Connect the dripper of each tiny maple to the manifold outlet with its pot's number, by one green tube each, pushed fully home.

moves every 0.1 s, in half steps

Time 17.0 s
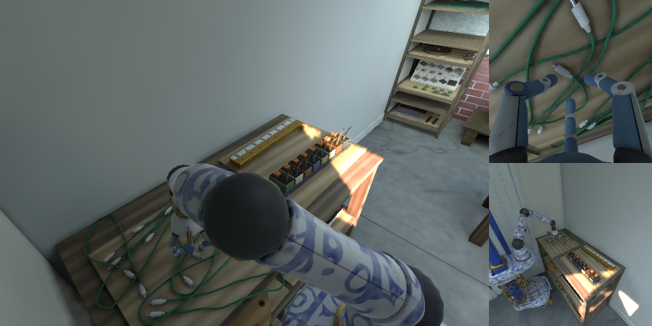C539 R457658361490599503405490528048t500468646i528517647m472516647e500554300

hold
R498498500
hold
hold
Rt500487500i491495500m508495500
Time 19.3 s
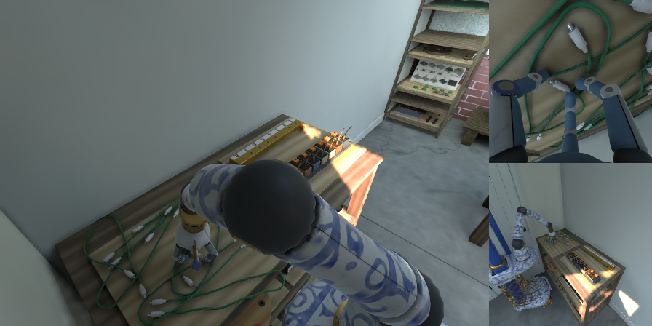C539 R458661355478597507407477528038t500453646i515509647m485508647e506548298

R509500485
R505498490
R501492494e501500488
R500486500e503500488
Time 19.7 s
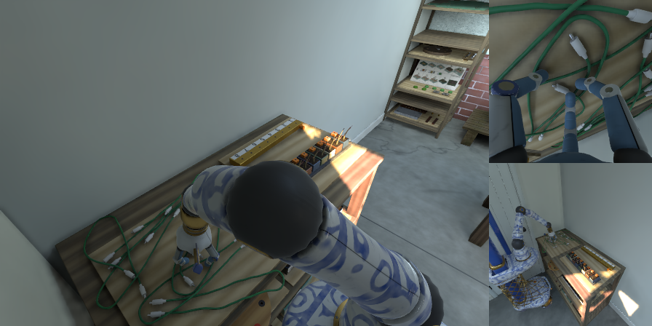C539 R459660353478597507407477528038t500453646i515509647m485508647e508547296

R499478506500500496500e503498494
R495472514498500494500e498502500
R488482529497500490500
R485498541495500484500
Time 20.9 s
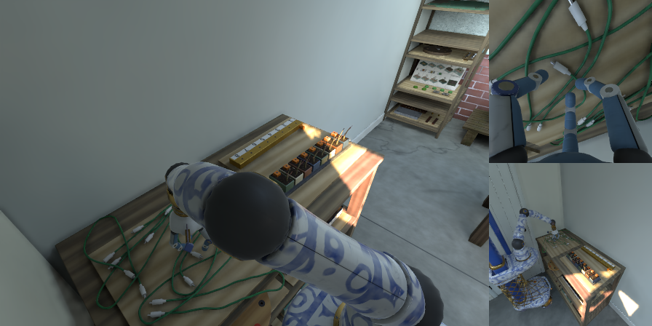C539 R457657362490599503405489528038t500453646i515509647m485508647e501554300

hold
hold
R501504490502500506500
R502506480503500514500
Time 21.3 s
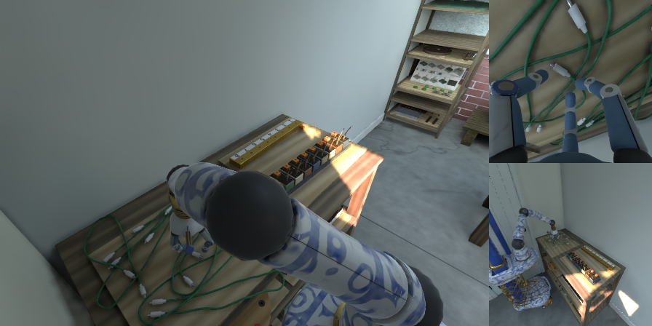C539 R457658360487599504405486528038t500453646i515509647m485508647e501553299

R502506474503500516500
R502508480505500514500
R501512488
R501514494500500504500
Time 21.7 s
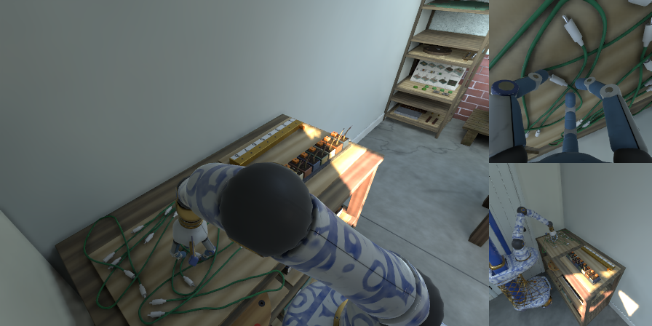C539 R457660357479598507406478528038t500453646i515509647m485508647e506549298

R504512496
R505506492500500500500
R509504483
R510502481e505496486
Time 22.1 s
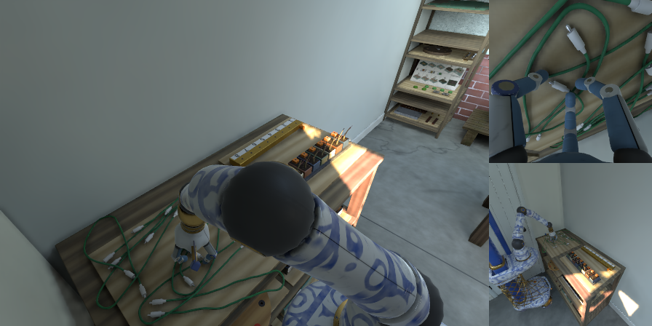C539 R458661355479597507407478528038t500453646i515509647m485508647e506549298

R509500485
R505500490
R504494496
R502484500
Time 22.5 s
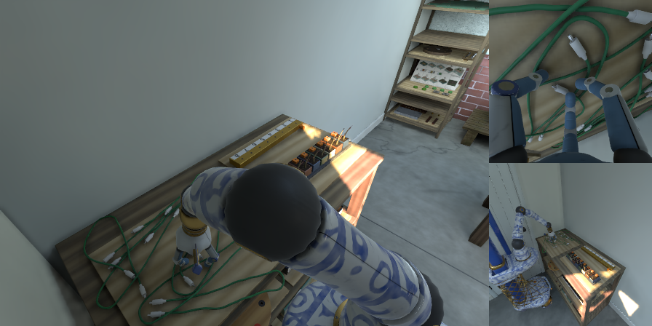C539 R459660352479597507407478528038t500453646i515509647m485508647e507548296

R499476506500500498500
R493472515498500496500
R489484531497500488500
R488496545495500484500
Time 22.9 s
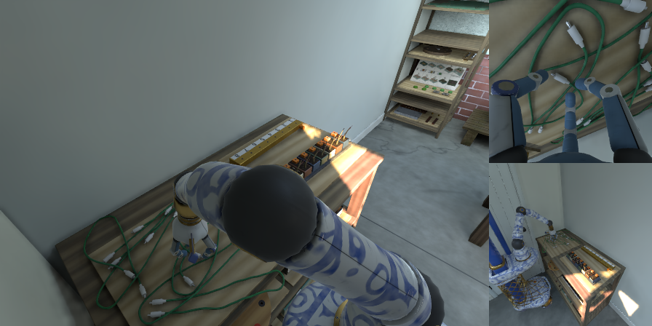C539 R458656357484599505405483528038t500453646i515509647m485508647e506548296

R489504537495500486500
R496504522497500492500
R499502510500500496500
R499500506
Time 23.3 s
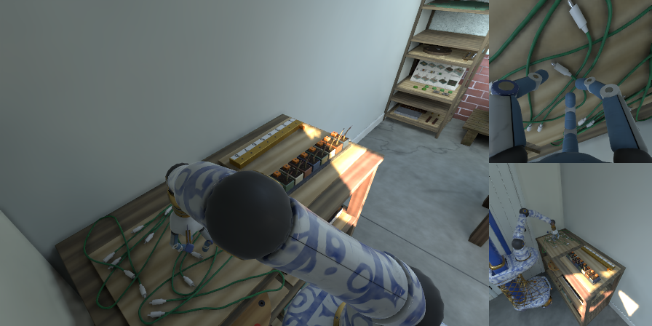C539 R457657361490599503405489528038t500453646i515509647m485508647e501553300

hold
hold
hold
R496506496500508500500
R492510495500516500500
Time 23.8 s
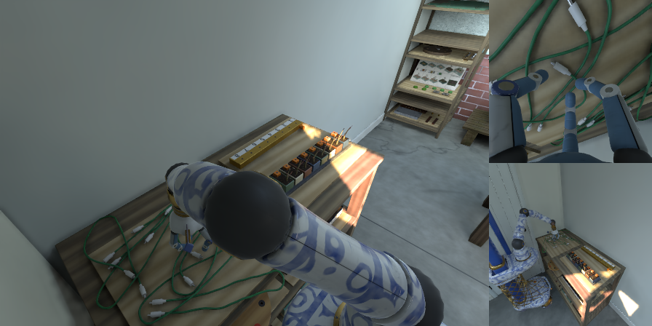C539 R457657361490599503405489530038t500453646i515509647m485508647e500554300

R489512493500518500500
R492510495500516500500
R496510496e489514489
R498512498e491512493
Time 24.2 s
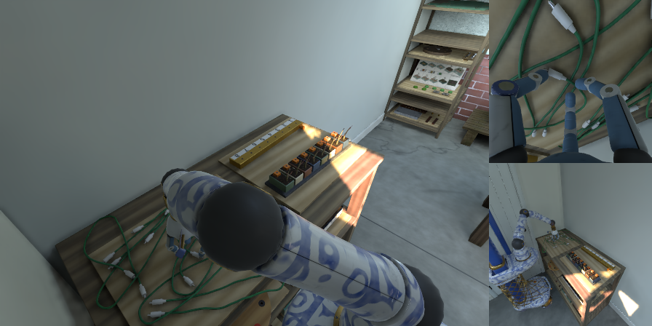C539 R455660360491599504409490540038t500453646i515509647m485508647e498557298

R500510498e496506498
R504508500e498502502
R504508500e498502500
R504510500e498502500
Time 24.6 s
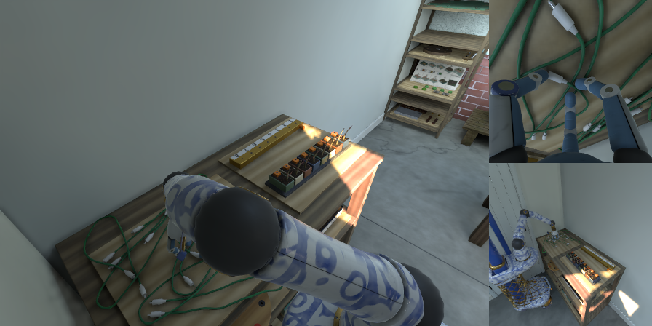C539 R455662360490599504409490540038t500453646i515509647m485508647e498558297

Rt500500501
R500506498t500501501
R500506498
Rt500504501
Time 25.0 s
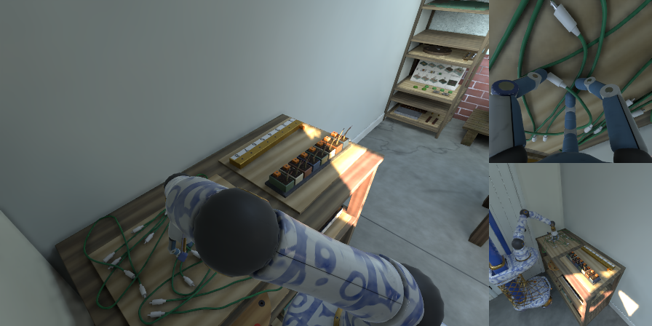C539 R456663360491600504409490540039t500452647i515509647m485508647e497558297

R498504500t500505501
Rt500506500
Rt500506499
Rt500506498
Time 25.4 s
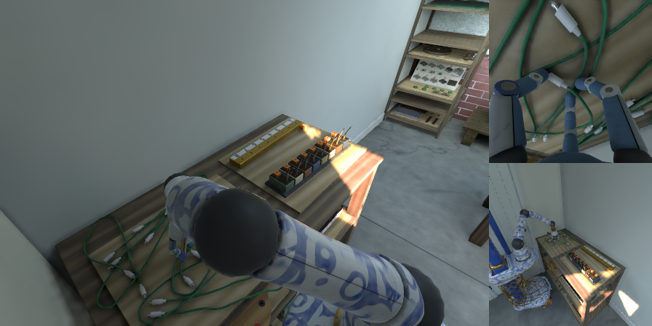C539 R456663360491600504409490540038t500453647i515509647m485508647e497558297

Rt500505498
Rt500504498
Rt500501499
Rt500497501
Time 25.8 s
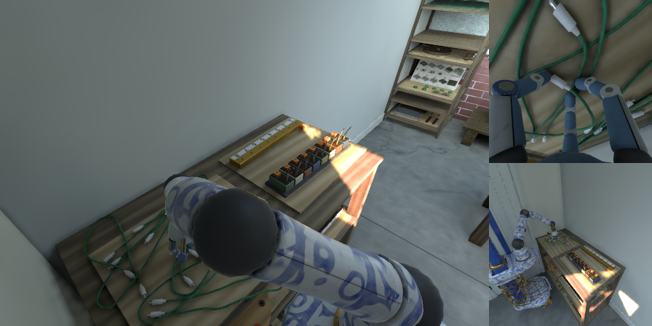C539 R456663360491599504409490540035t500457645i515509647m485508647e497558298

Rt500493502
Rt500491503
Rt500494502i495497500m505498500
Rt500497501i494496500m506497500
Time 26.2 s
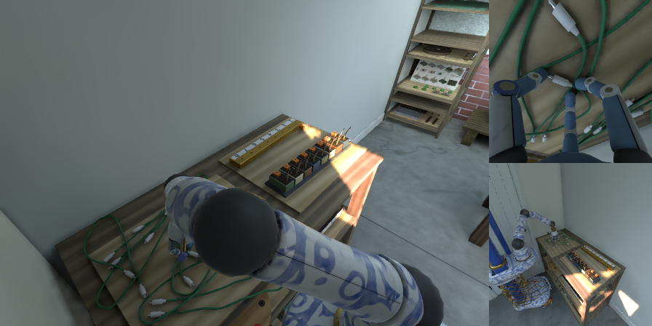C539 R455663360490599504409490540038t500452648i514508647m486508647e497558297

Rt500499500
Rt500501498
Rt500503497
Rt500503497
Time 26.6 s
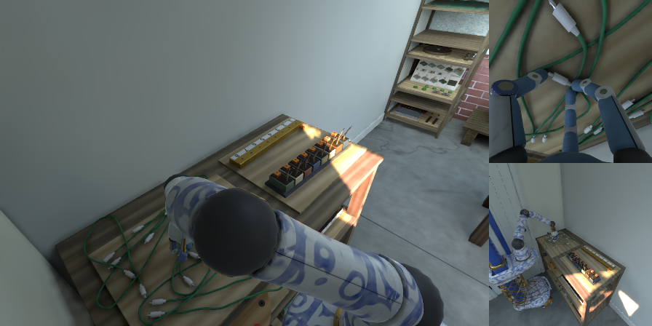C539 R456663360491599504409490540029t500453646i509505647m491505647e497558297

Rt500501500
hold
Rt500499502
hold
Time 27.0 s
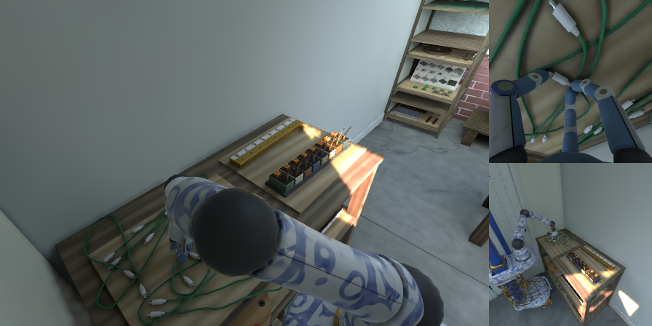C539 R456663360490599504409490540028t500454646i509505647m491505647e497558297

hold
R500498500t500514500i522513499m481511500
R500494500t500517500i525515498
R500494500t500512500i520511499
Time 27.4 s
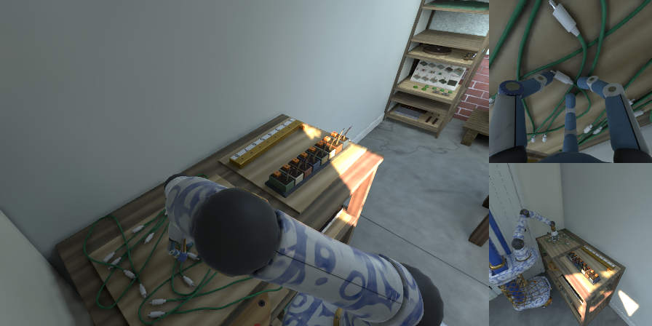C539 R456663360490599504409490540042t500464647i523514646m479512647e498558297

R500494500t500504500i506503500
R500494500t500499500i499499501
R500492500
R498484500
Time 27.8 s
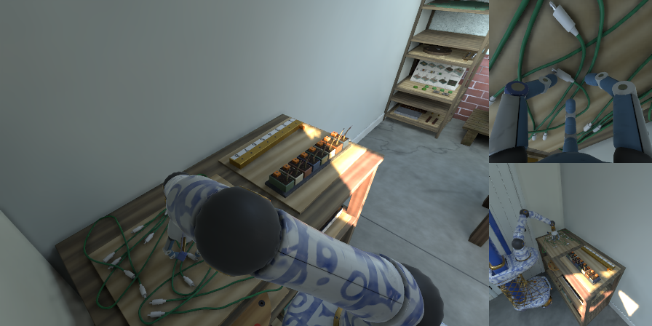C539 R456662360490599504409490540049t500468647i530517646m472516647e498557297

R496478500
R496478500i499500500
R496484500
hold
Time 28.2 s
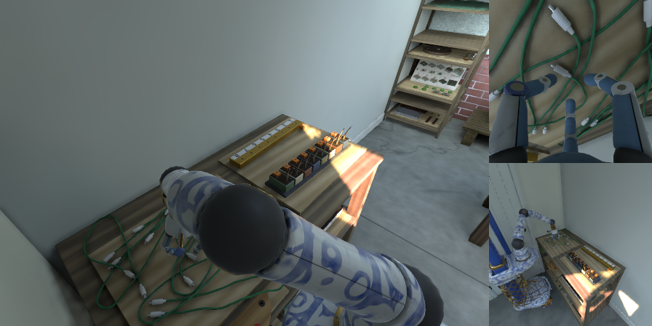C539 R455657360490599504409489540049t500467647i528516647m472516647e499556297

hold
hold
Rt500486500i487492500m513492500
hold
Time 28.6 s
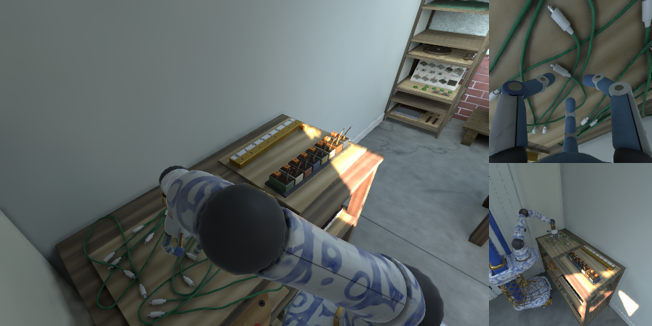C539 R454657360490599504409490540045t500460647i523513647m477513647e499556297

hold
hold
hold
hold
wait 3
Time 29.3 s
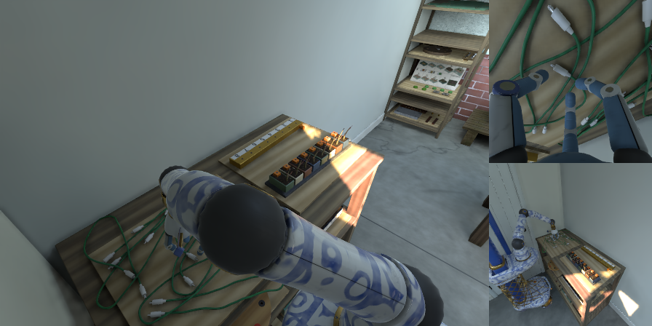C539 R454657360490599504409490540038t500454647i515509647m485508647e499556297

R496504498500508500500
R492508497500514500500
R490510495500516500500
R492508495500514500500
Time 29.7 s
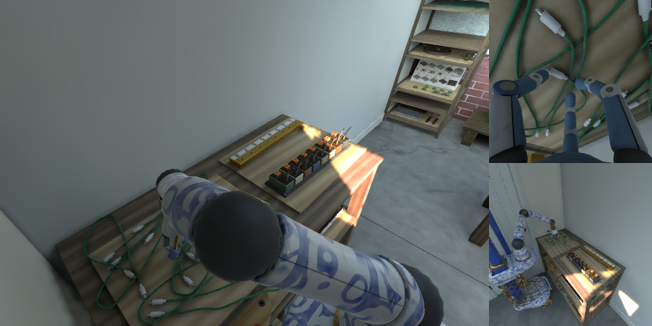C539 R453659359491599505413490548038t500454647i515509647m485508647e498557296

R496510498
R498512500
R502510500
R504506498
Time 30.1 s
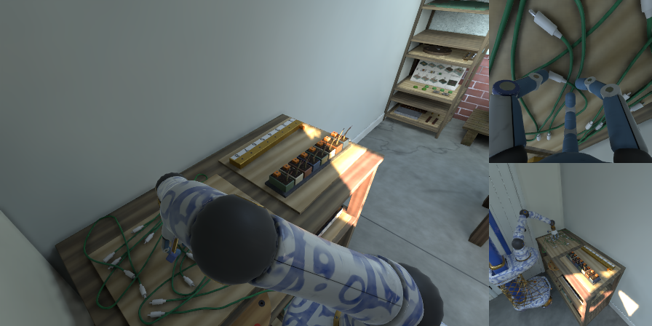C539 R453661359491599505414490550038t500454647i515509647m485508647e497559296

R504506498
R504506498
hold
R500502500t500499500
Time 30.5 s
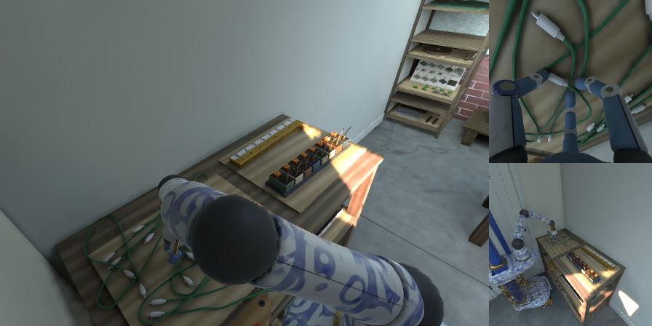C539 R453662358491599505414490550038t500453647i515509647m485508647e497559295

hold
R500502500t500499499
hold
hold
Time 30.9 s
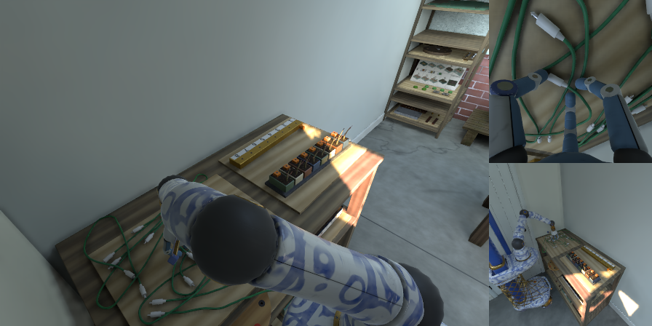C539 R453662358491599505414490550038t500453646i515509647m485508647e497559296

Rt500501500
Rt500502501
Rt500502502
R500502500498500496500t500502502
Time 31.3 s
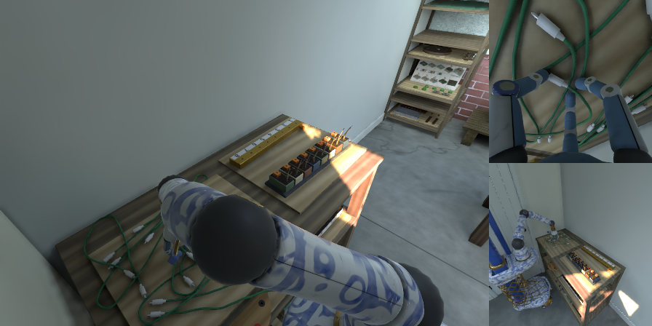C539 R453662358492600505414490550038t500454647i515509647m485508647e497559296

R498506500497498492500
R498506500498498494500
R498504500498498496500t500500499
Rt500499498
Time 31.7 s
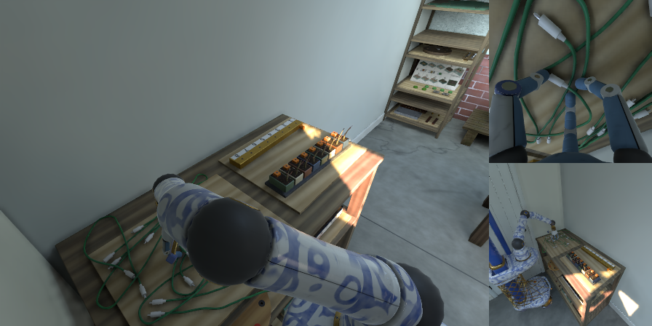C539 R453663358496600503413495549037t500454647i515509647m485508647e495561296

Rt500498497
Rt500497497
Rt500498499
Rt500500501
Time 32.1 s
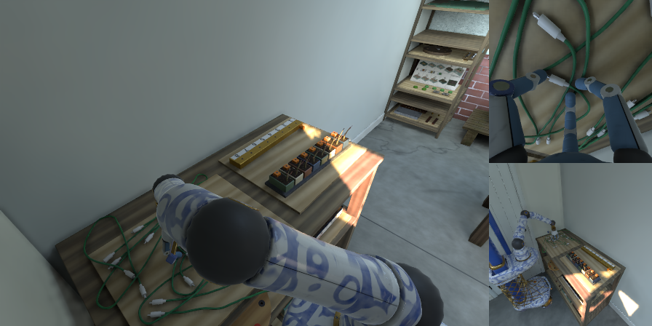C539 R453663358496600503413495549039t500451645i515509647m485508647e495561297

Rt500501502
Rt500502502
R500496500t500503502
R502490500500500498500t500504502
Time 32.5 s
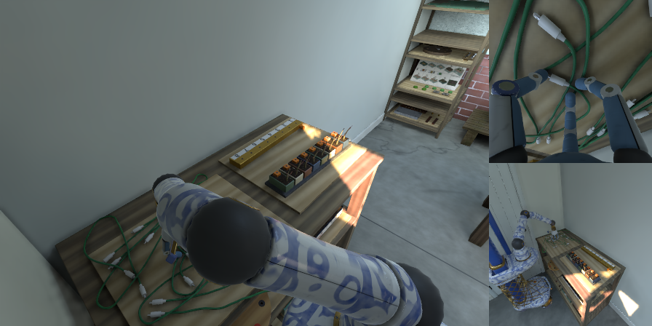C539 R453663358496600503413495549038t500453647i515509647m485508647e495561297

R502488500498500496500t500504501
R502488500t500501500
Rt500498499
hold
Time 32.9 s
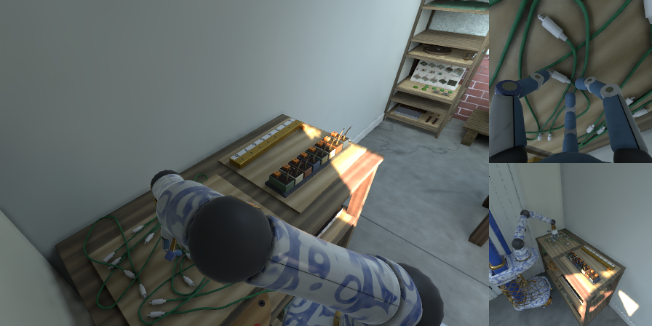C539 R454660358497600502413497549037t500454647i515509647m485508647e496560297

hold
hold
R494500499500496498500
R488502499500492498500
R490506501500492500500
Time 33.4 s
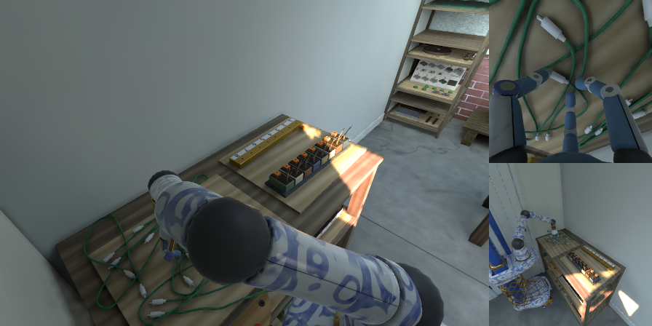C539 R452661358498600501411498546038t500454647i515509647m485508647e495561297

R494508502
R500506500
R502506498
R504506498
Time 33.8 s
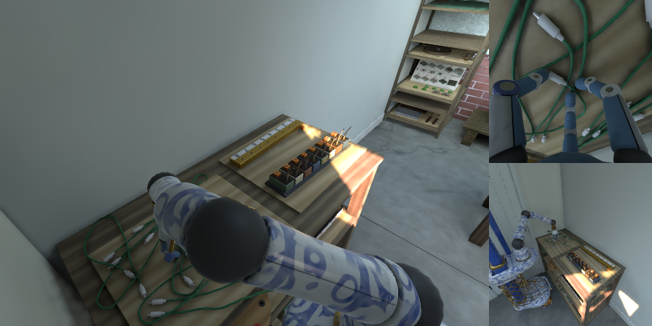C539 R452662358498600501411498545038t500453647i515509647m485508647e494562298

R504504500
R502504500
Rt500499499
R500502500
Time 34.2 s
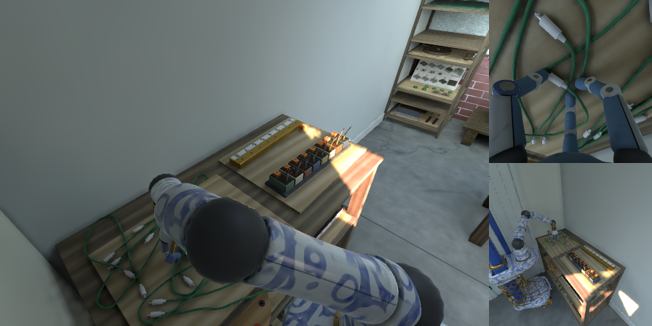C539 R452663358498600501411498545038t500453647i515509647m485508647e494562298

R500502500
hold
Rt500501501
hold
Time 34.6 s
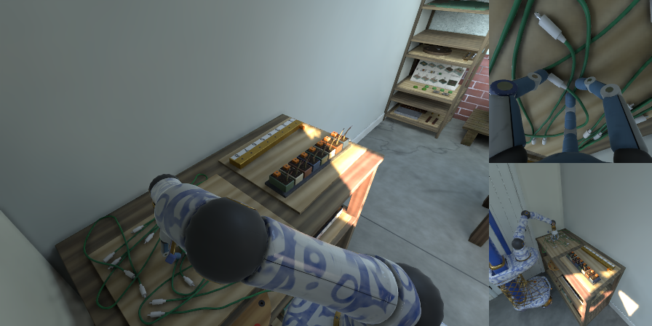C539 R452663358498600501411498545038t500452646i515509647m485508647e494562298

Rt500502502
Rt500503502
Rt500503501
Rt500503500
